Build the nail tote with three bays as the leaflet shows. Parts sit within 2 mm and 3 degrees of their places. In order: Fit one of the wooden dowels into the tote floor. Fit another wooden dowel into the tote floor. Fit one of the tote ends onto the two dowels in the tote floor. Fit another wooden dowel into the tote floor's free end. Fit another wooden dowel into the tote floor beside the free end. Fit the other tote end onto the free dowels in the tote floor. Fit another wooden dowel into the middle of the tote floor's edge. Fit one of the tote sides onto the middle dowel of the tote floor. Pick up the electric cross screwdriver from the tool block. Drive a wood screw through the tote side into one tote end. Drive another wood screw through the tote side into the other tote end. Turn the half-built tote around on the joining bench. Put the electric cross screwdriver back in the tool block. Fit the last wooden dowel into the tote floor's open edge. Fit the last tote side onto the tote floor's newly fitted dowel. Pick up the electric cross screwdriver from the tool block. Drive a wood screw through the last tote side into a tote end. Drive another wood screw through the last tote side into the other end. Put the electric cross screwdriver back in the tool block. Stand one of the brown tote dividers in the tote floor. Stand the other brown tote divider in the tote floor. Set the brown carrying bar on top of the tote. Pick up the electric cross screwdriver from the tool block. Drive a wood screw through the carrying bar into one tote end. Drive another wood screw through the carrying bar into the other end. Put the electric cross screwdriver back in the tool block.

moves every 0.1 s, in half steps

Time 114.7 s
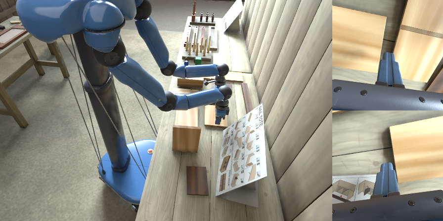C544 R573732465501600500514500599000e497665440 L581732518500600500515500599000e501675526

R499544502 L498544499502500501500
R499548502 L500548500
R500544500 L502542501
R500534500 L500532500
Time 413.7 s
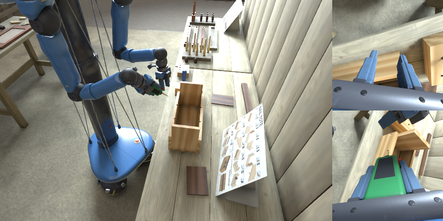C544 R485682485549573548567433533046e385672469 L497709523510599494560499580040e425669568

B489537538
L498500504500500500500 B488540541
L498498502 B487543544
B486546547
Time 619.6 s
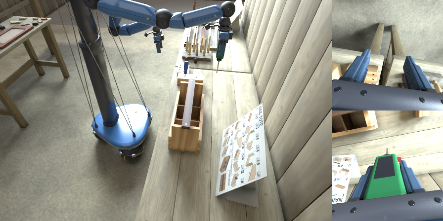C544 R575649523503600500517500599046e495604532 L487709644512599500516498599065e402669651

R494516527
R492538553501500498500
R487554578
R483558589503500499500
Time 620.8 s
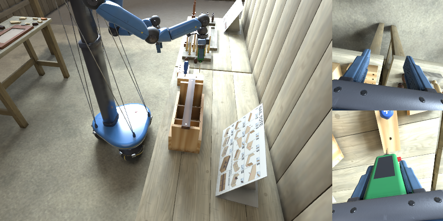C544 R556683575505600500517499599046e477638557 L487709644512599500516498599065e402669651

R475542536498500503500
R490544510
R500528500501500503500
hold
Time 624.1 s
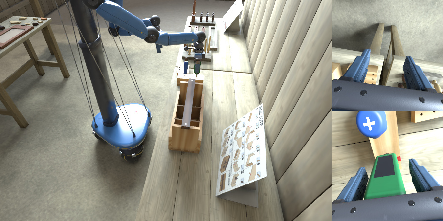C544 R554710578503600499516500599080e476638559 L487709644512599500516498599065e402669651

hold
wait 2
R500466500
R500428500
R500402500
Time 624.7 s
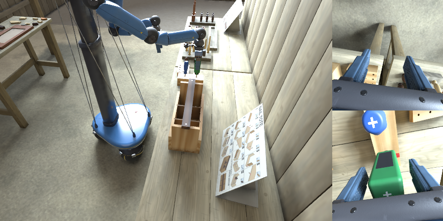C544 R554702578503600499516500599080e475639559 L487709644512599500516498599065e402669651

R497392501501500498500
R498402499501500494500
R496426495504500489500
R483454481508498479500
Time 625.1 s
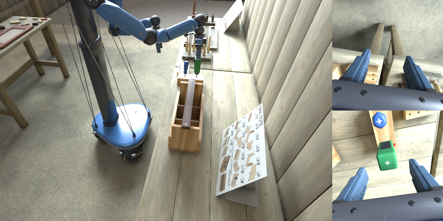C544 R554682578508600501516498599080e473642559 L487709644512599500516498599065e402669651

R467476465511496469500
R445496447511496469500
R426514432508496474500
R415530428503496483500
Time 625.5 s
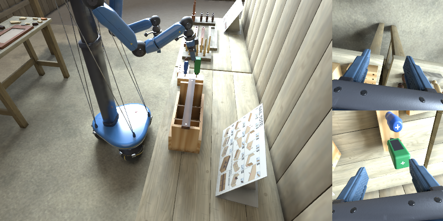C544 R543680567529595508511488599080e454658550 L487709644512599499516499599065e402669651

R410540432499498490500
R408546440
R405550445
R402550446497502505500
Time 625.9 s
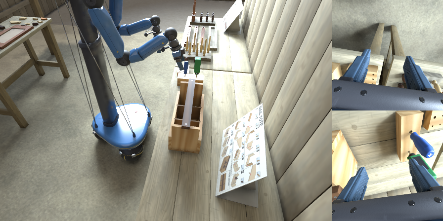C544 R522690553534594508510488599080e431669544 L487709644512599499516499599065e402669651

R399548447496502507500
R398546448497502510500
R396544447496504511500
R395540446493504512500
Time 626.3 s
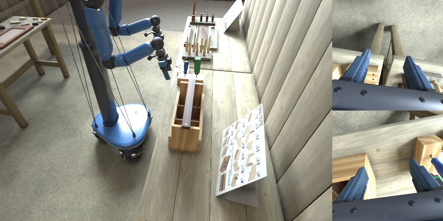C544 R500700542528596505513491599080e409672542 L487709644512599500516498599065e402669651

R395536446492504514500
R394532444492504514500
R394528444492504514500
R408522452492502514500
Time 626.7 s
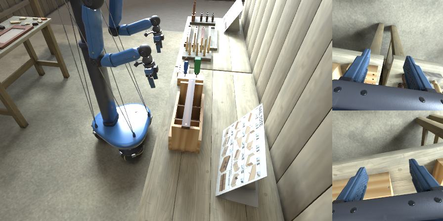C544 R477707529518598500516498599080e390670546 L487709644512599500516498599065e402669651

R427514463495502513500
R456508477
R484504491498502503500
hold
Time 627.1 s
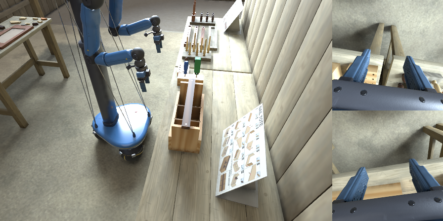C544 R466709524513599497517501599080e384669550 L487709644512599500516498599065e402669651

hold
hold
hold
hold
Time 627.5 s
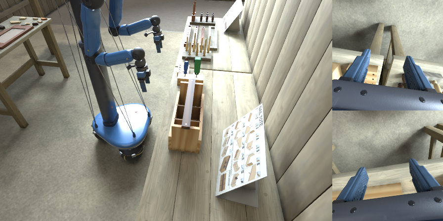C544 R466709524512599497517501598080e385669550 L487709644512599500516498599065e402669651

hold
hold
hold
hold
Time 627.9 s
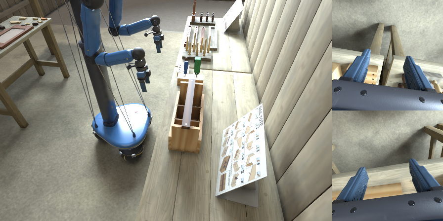C544 R466709524512599497517501598080e385669550 L487709644512599500516498599065e402669651

done
